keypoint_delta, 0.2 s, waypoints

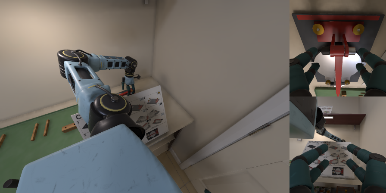R 191 441 -31, -45 -50 74, 87 -5 50, 36, tips 19 -26 131, 19 26 131, -19 26 131, -19 -27 131. L -130 501 542, -18 98 -12, 53 -1 -85, 80, tips 18 49 131, 19 -48 131, -19 -48 131, -19 48 131. Base. Head 63 46. Camera 1411, 0 72 70, 100 0 0

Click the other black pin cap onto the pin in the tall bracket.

R500499499496502499504502503t500500500i500501500m500500500r500500500 L500502499493500512507499491t500489500i500511500m500511500r500487500 B500500500
